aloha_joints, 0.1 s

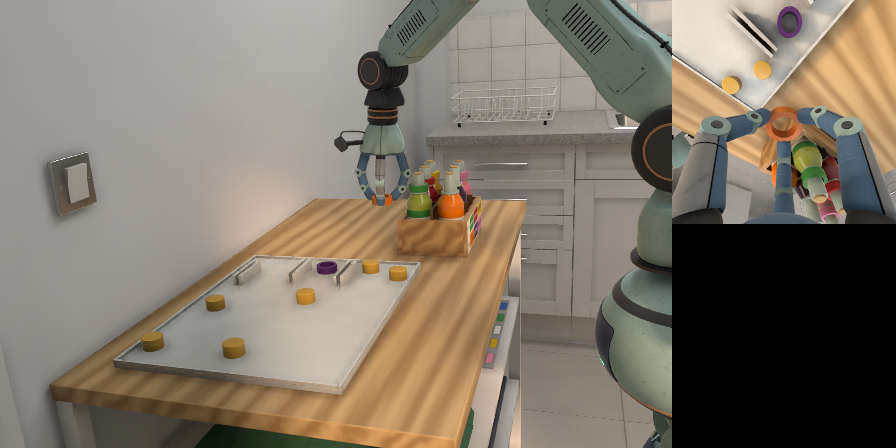R joints 25 30 91 3 49 52, 504 -232 153, 8 -3 -100, 20 -98 5, 36, tips 0 -26 146, 22 13 146, -23 13 146. Torso joints 304. Base. Camera 127 1021 478, 34 -90 -28, -94 -34 -8
[0.432, 0.520, 1.594, 0.060, 0.853, 0.903, 0.26, 0.000, -0.026, 0.146, 0.022, 0.013, 0.146, -0.023, 0.013, 0.146, 0.304, 0.000, 0.000, 0.000]

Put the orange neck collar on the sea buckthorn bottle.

[0.517, 0.456, 1.651, 0.065, 0.875, 0.860, 0.15, 0.000, -0.015, 0.142, 0.008, 0.004, 0.140, -0.009, 0.006, 0.141, 0.304, 0.000, 0.000, 0.000]
